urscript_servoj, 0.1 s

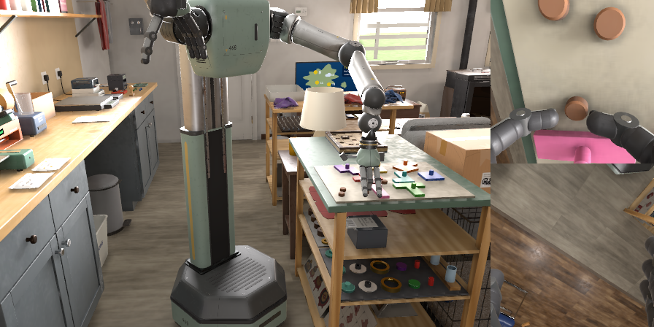R joints -6 139 1 98 -73 47 19, 430 -507 1294, 0 0 -100, 0 100 0, 126, tips 0 -75 145, 23 74 147, 0 74 147, -23 74 147. L joints 71 20 -103 63 -57 -6 84, 608 125 805, 9 -10 -99, -66 74 -14, 23, tips 0 21 129, 23 -102 130, 0 -19 131, -23 -100 131. Torso joints 839. Base. Camera 1276 -1068 1365, -69 64 -33, 69 73 -2
servoj([-0.0963, 2.4315, 0.0179, 1.7175, -1.2785, 0.8255, 0.3281]) # right
rq_move(0) # right
set_thumb([0.000, -0.075, 0.145]) # right
set_index([0.023, 0.074, 0.147]) # right
set_middle([0.000, 0.074, 0.147]) # right
set_ring([-0.023, 0.074, 0.147]) # right
servoj([1.2387, 0.3494, -1.7957, 1.0928, -0.9868, -0.1113, 1.4589]) # left
rq_move(209) # left
set_thumb([0.000, 0.021, 0.129]) # left
set_index([0.023, -0.102, 0.130]) # left
set_middle([0.000, -0.019, 0.131]) # left
set_ring([-0.023, -0.100, 0.131]) # left
set_torso([0.839])
set_base([0.000, 0.000, 0.0000])

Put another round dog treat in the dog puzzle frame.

servoj([-0.0954, 2.4314, 0.0178, 1.7183, -1.2788, 0.8253, 0.3283]) # right
servoj([1.2254, 0.3427, -1.7993, 1.0746, -0.9724, -0.1124, 1.4475]) # left
set_thumb([0.000, 0.020, 0.129]) # left
set_ring([-0.023, -0.104, 0.128]) # left
set_base([0.000, 0.000, -0.0001])
